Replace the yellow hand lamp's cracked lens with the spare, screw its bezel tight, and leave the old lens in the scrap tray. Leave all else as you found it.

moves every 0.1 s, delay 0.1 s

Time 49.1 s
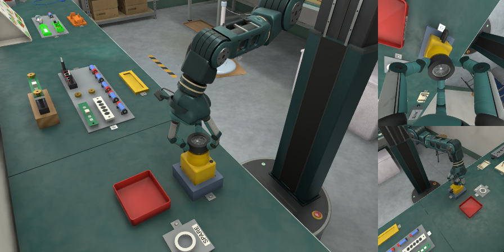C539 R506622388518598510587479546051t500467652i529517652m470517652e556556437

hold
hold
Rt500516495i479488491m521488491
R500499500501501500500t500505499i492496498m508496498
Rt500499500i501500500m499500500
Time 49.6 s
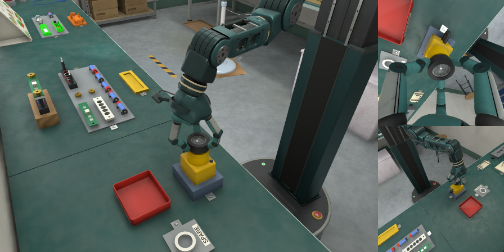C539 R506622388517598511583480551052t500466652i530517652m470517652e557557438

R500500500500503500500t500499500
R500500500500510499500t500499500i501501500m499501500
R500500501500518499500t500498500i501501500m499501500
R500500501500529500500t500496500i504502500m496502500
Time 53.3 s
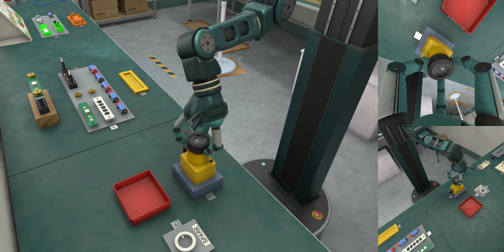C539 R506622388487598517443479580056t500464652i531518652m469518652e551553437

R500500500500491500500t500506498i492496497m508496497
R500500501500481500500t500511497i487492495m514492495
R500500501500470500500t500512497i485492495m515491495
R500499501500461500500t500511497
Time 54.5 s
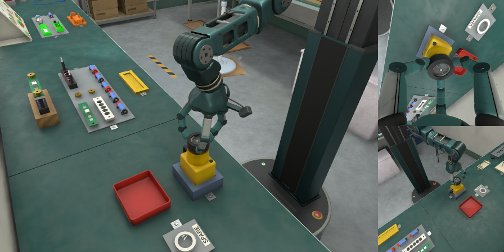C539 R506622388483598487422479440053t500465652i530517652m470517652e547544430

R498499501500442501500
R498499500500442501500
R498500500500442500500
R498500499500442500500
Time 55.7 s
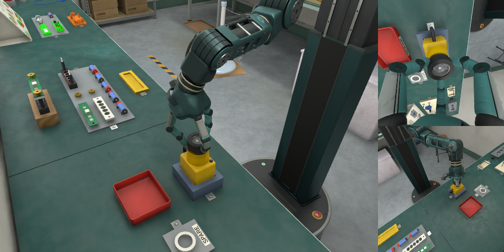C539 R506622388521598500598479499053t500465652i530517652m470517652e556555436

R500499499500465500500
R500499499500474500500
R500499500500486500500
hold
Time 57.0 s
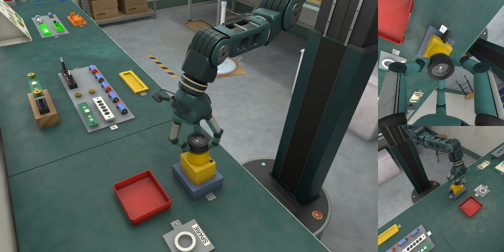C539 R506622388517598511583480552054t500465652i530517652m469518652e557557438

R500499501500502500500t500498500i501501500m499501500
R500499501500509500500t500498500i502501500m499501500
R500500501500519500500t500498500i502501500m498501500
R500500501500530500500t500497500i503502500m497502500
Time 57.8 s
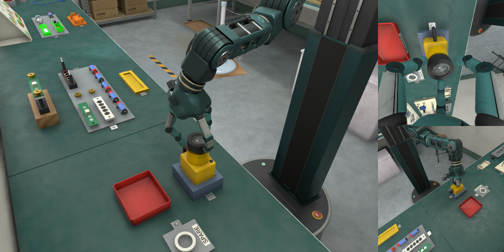C539 R506622388520598497597479488064t500460652i535520653m465520653e556555436

R500500501500558500500
R501500501500558500500
R501499501500558500500
R501500501500558500500
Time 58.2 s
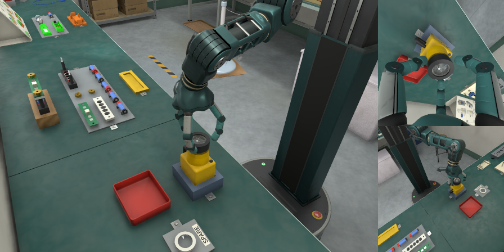C539 R506621388510598481548479415065t500459652i535520653m465520653e553550432

R501500500500558500500
R501500500500558500500
R501500500500558499500
R501499500500557499500
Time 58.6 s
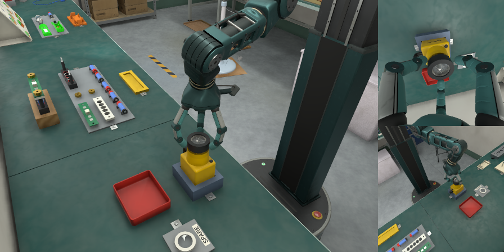C539 R507622388493598480470479407065t500459652i535520653m465520653e549545430

R501499500500558500500
R501500499500558500500
R500500499500558500500
R500500499499558500500
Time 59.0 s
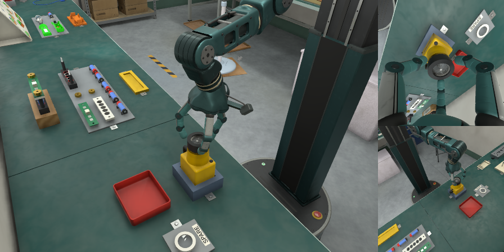C539 R507621388480598491411479459065t500459652i535520653m465520653e548545431

R500500500499558500500
R500500499500558499500
R499500499500557499500
R499500499499552500500
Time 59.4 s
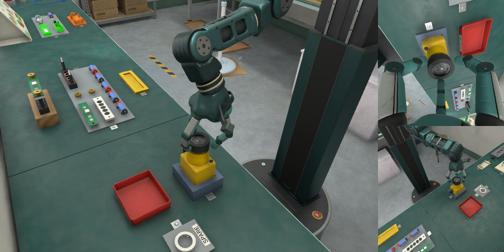C539 R506621388481598508410479537065t500459652i535520653m465520653e549548434

R500500500499545500500
R500500500500535500500
R500500500500525500500
R500500500500514500500
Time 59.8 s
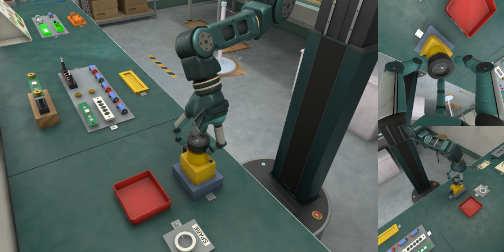C539 R506621388487598516441479578065t500459652i535520653m465520653e551552437

hold
hold
hold
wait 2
R499501500
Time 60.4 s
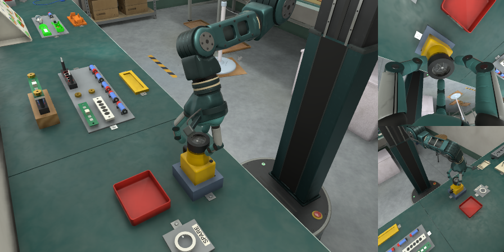C539 R507621388488598517444479581065t500459652i535520653m465520653e551553437

hold
hold
hold
R500500500500499500500t500503500i497498500m503498500
R500501500t500505500i495497500m505497500
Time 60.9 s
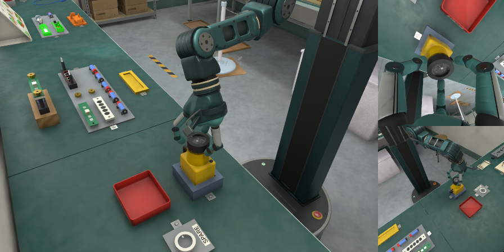C539 R506622388488598517444479580064t500459652i535520653m465520653e551552437

R500501500500499500500t500505500
R500500500500499500500t500505500i495497500m504497500
Rt500502499i497499499m503498499
R500500500500498500500t500506498i492495497m509495497
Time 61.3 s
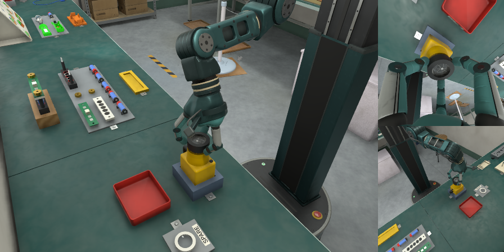C539 R506622388488598517443479580055t500463653i530518653m469518653e551552437

R500500500500491500500t500511497i487492495m515492495
R500499501500481500500t500512497i486492495m516491495
R500499501500470500500m515491495
R500499501500461501500
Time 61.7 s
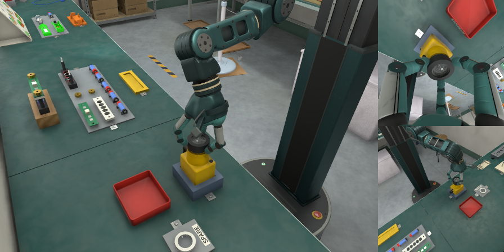C539 R506622388484598513425479563052t500464652i529517652m470517652e550551436

R500499501500452501500
R500499502501446500500
R500499502501443500500
R500499502500442500500
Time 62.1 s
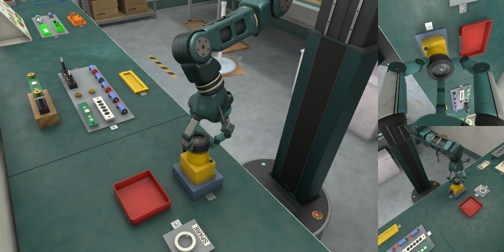C539 R506622388479598499402479496052t500464652i529517652m470517652e548546432

R500499502500442500500
R499499502501442500500
R499499501501442501500
R499499501500442501500
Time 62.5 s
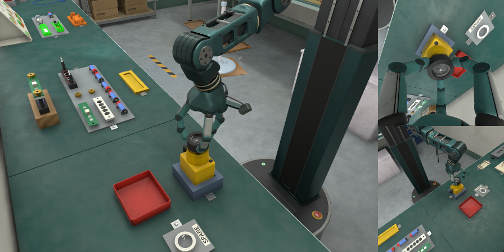C539 R506622388485598486429479432052t500464652i529517652m470517652e547543430

R499500500500442500500
R498500500500442500500
R498499500500442501500
R498499500500443501500
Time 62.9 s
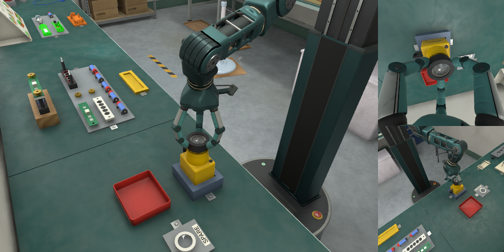C539 R506622388503598479512479403052t500464652i529517652m470517652e551547430

R499500499500443501500
R499500499500442500500
R499499499500442500500
R499499499500442500500
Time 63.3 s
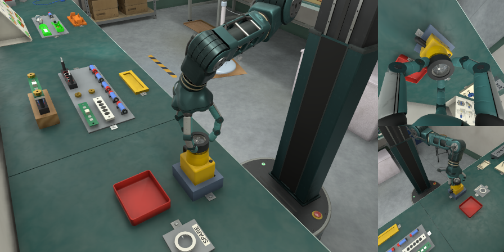C539 R506622388516598486573479435052t500464652i529517652m470517652e553551432

R499499499500442501500
R500500499500443501500
R500500499500448500500
R500499499500455500500
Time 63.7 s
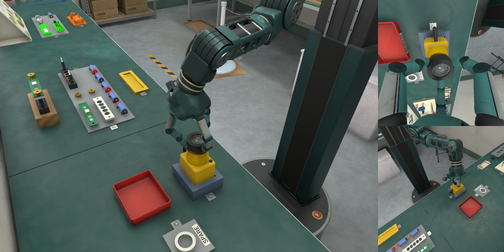C539 R506622388520598502598480508052t500464652i529517652m470517652e556555436

R500499499499465500500
R500500500499475500500
R500500500500486500500i487492495m514491494
Ri487492495m514490494
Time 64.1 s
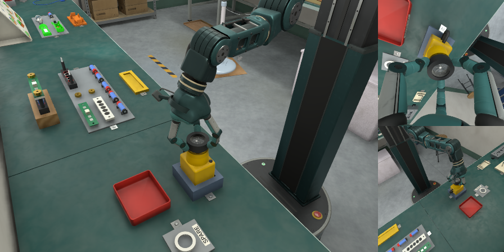C539 R506622388517598510584480551052t500465652i529517652m470517652e557557438

Rm514490494
Rm514490495
Rt500509498i490494497m511493497
R500499500500501500500t500503499i497498499m504497499
Rt500499500i501500500m499500500
R500500500500501500500t500499500i501501500
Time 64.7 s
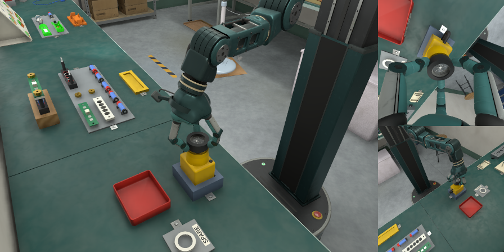C539 R506622388517598511583480551054t500464652i530517652m470518652e557557438

R500500500500503500500t500498500i501501500m499501500
R500500501500510500500t500498500i502501500m498501500
R500500501500518500500t500496500i503502500m497502500
R500500501500529499500t500498500
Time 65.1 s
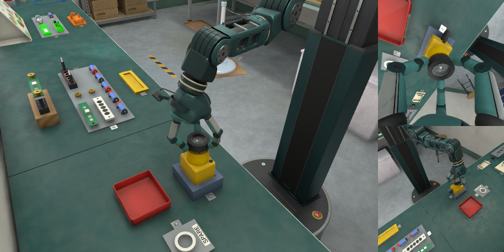C539 R506622388518598509588480543059t500461652i532518652m467519653e557557438

R500500501500539499500i503502500m498501500
R499500501500548500500t500499500
R500500502500554500500
R500499501500558500500
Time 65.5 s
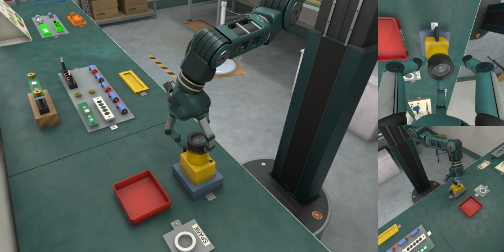C539 R506622388521598499598479497064t500460652i535520652m465520653e556555436

R501500501500558500500
R501500501501558500500
R501500501500558500500m499500500
R501499500500558500500
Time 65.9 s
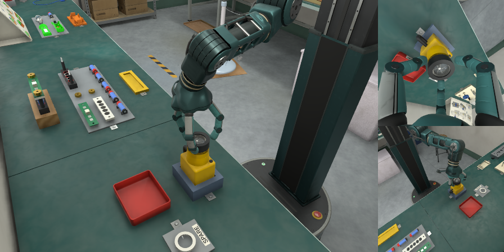C539 R506622388512598483556479420065t500459652i535520652m465520653e553550432

R502500500500558500500
R501499500500558500500
R501500500500558499500
R500500500500558499500
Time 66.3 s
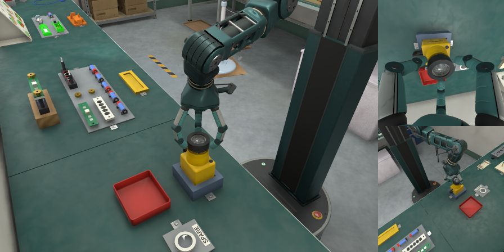C539 R506622388495598479479479405065t500459652i535520652m465520653e549545430

R500500500500558500500
R501500500500558500500
R501500499500557500500
R500500499500557500500
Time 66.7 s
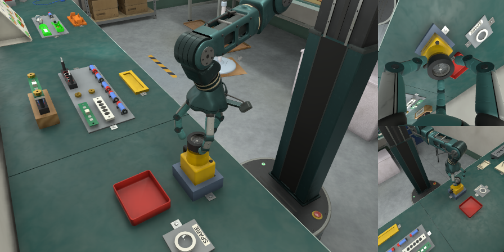C539 R506622388483598488421479442065t500459652i535520652m465520653e548544430

R500500499499558500500
R500500499499558500500
R500500499499557499500
R499500499500552499500
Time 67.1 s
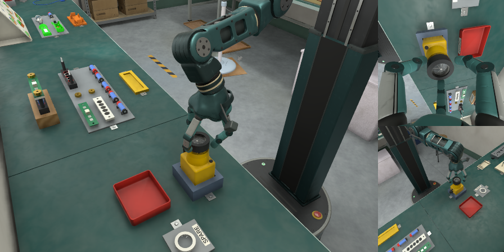C539 R506622388479598506407479528065t500459652i535520652m465520653e549549434

R499500500500546500500
R499500500500535500500
R500500500500525500500
R500500500500514500500
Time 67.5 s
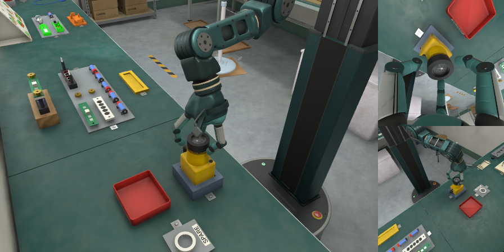C539 R506622388487598516438479576065t500459652i535520652m465520653e551552436

R500500500
hold
hold
R500500500500499501500t500505500i496498500m504497500
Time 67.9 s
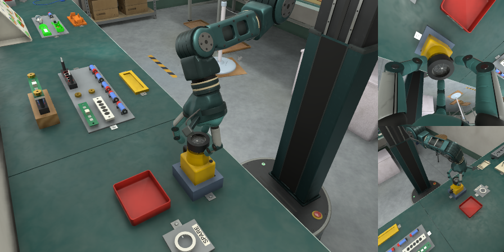C539 R506622388488598517445479581065t500459652i535520652m465520653e551552437

R501500501500498501500
Rt500505500i496498500m505497500
Rt500500501i496498500m504497500
R500500500500499500500t500502500i499499500m502499500
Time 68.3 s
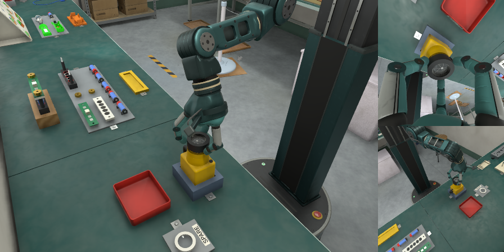C539 R506622388487598517444479580056t500463653i531518652m469518653e552553437

R500500500500498499500t500506498i494497498m506497498
R500500500500491499500t500510497i490494497m510494496
R500500501500482500500t500510497i488493496m512493496
R500499501500470501500
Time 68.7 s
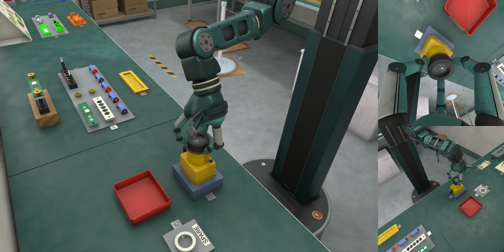C539 R506622388487598516437479575053t500464652i530517652m470517652e551552436

R500499501500461500500
R500499501500452500500
R500499502500446500500
R500499502501442500500
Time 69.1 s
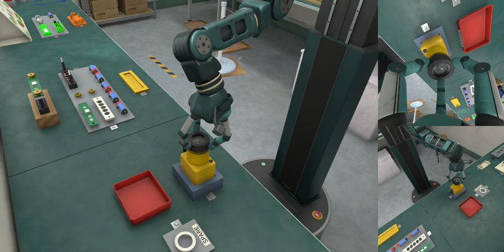C539 R506622388479598503404479517053t500464652i530517652m471517652e549548434

R500499502501442500500
R500499501500442500500
R500499501500442500500
R499499501500442500500
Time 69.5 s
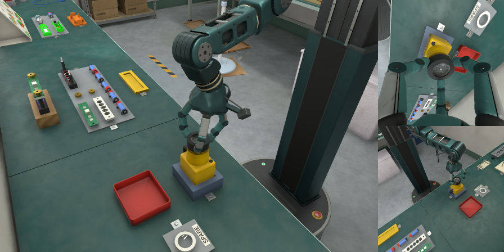C539 R506622388482598488417479449053t500464652i530517652m471517652e548545431

R499499501501442500500
R499499500502442500500
R499499500505442500500
R499499499509442501500
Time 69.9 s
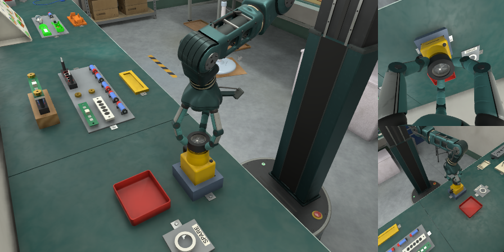C539 R506622388498598482491481402053t500464652i530517652m471517652e549544428

R499499498512442503500
R500500498514443506500
R501500499514443509500
R502501500510443509500
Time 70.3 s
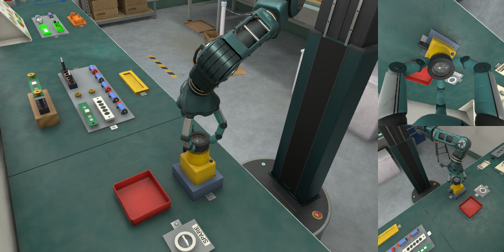C539 R506621388499600500567500426052t500465652i530517652m472516652e557548426

R502501501505444507500
R501501502501444503500
R500502503500444499500
R499502502500448496500
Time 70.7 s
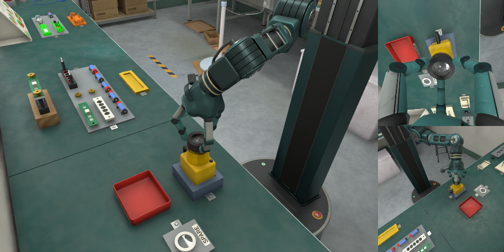C539 R506621388494600501600506497052t500465652i530517652m472516652e567563440

R499502502500454495500
R499502501500463496500
R499502501500473498500i489492497m509494497
R500500501500485499500i489492497
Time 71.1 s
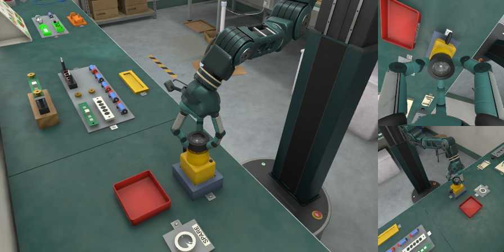C539 R506621388499600500589501546052t500465652i530518652m471516652e567565445

R500499501i489492497
R500497501i489492496
R500495501i489492496
R500494501i489492496
